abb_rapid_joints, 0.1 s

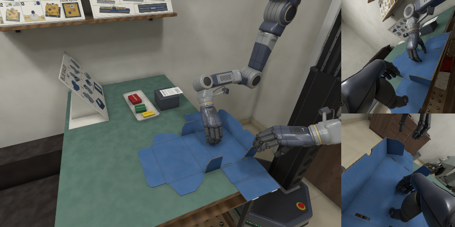R joints -4 22 -4 73 38 -85 -77, 464 -46 817, 1 1 -100, 9 100 1, 53, tips 14 14 124, 21 82 126, 4 82 125, -12 82 122, -28 84 109. L joints 21 -12 4 115 53 -76 -64, 393 168 909, 27 -24 -93, -72 60 -36, 60, tips 15 -10 124, 21 -84 125, 4 -85 126, -12 -85 122, -27 -87 109. Torso joints 644. Base. Camera 859 483 1387, -29 -77 -57, -93 37 -2
T_ROB_R: MoveAbsJ [-4.1,21.9,-4.1,72.7,38.1,-85.1,-76.9], vmax, fine, tool0;
T_ROB_R: g_MoveTo 52.8;
T_ROB_R: Set_thumb [13.7,13.9,123.6];
T_ROB_R: Set_index [21.3,81.6,125.6];
T_ROB_R: Set_middle [3.6,81.7,125.3];
T_ROB_R: Set_ring [-12.4,82.3,121.7];
T_ROB_R: Set_little [-27.7,83.8,109.1];
T_ROB_L: MoveAbsJ [20.6,-11.9,3.7,114.6,53.0,-76.3,-64.2], vmax, fine, tool0;
T_ROB_L: g_MoveTo 60.0;
T_ROB_L: Set_thumb [15.4,-9.5,124.2];
T_ROB_L: Set_index [20.7,-84.5,125.5];
T_ROB_L: Set_middle [4.0,-84.7,125.6];
T_ROB_L: Set_ring [-12.5,-85.3,121.6];
T_ROB_L: Set_little [-27.2,-86.8,109.2];
Set_torso [644.2];
Set_base [0.0,0.0,0.0];

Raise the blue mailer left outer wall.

T_ROB_R: MoveAbsJ [-4.4,21.5,-4.4,71.0,37.1,-83.8,-77.4], vmax, fine, tool0;
T_ROB_R: g_MoveTo 49.5;
T_ROB_R: Set_thumb [11.7,17.3,123.9];
T_ROB_R: Set_index [21.4,81.5,124.7];
T_ROB_R: Set_middle [3.2,82.9,126.3];
T_ROB_R: Set_ring [-12.4,82.1,121.7];
T_ROB_L: MoveAbsJ [25.9,-7.0,13.8,100.9,67.0,-90.1,-84.3], vmax, fine, tool0;
T_ROB_L: g_MoveTo 60.2;
T_ROB_L: Set_thumb [15.5,-9.4,124.8];
T_ROB_L: Set_index [20.7,-85.1,125.7];
T_ROB_L: Set_middle [4.1,-84.6,125.6];
T_ROB_L: Set_ring [-12.5,-85.2,121.6];
T_ROB_L: Set_little [-27.2,-86.7,108.9];
Set_torso [643.3];
Set_base [-0.1,0.0,0.0];
